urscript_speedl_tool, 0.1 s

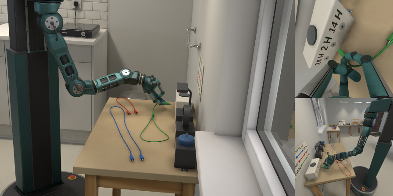R 122 682 1907, 67 74 -7, -73 67 7, 16, tips 0 30 105, 10 6 151, -7 4 150. Base. Camera 1487, 2 33 94, 100 -5 0

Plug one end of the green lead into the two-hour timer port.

speedl(in_tool([0.004, -0.027, 0.013, -0.01, -0.06, -0.07]), a=5)
rq_move(253)
set_thumb([0.000, 0.000, 0.000])
set_index([0.000, 0.000, 0.000])
set_middle([0.000, 0.000, 0.000])
set_base([0.000, 0.000, 0.00])
